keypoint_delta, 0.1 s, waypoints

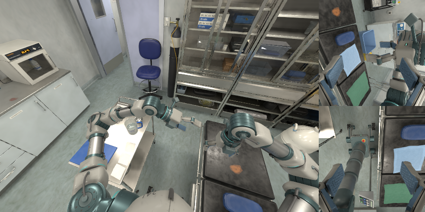R 268 539 210, -1 100 0, 96 1 -28, 96. L 153 464 293, 85 49 -18, 41 -85 -33, 96. Base. Head 16 47. Camera 1855, 0 73 68, 100 0 0

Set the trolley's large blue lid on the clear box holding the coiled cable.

R499501499501500501501500501 L483520531499412526565432528 B500500500 E499501
